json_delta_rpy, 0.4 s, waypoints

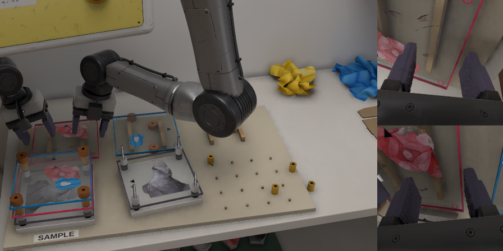R 242 -59 862, 5 27 -96, -16 -95 -28, 56. L 262 61 861, -5 -27 -96, 16 95 -27, 56. Base. Camera -801 46 1628, 76 -26 -60, -33 -94 0

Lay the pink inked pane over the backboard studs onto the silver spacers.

{"right": {"position": {"x": 0.0, "y": 0.0, "z": -10.9}}, "left": {"position": {"x": -0.1, "y": 0.3, "z": -10.0}, "rotation": {"roll": 0.0, "pitch": -0.1, "yaw": 0.1}}}
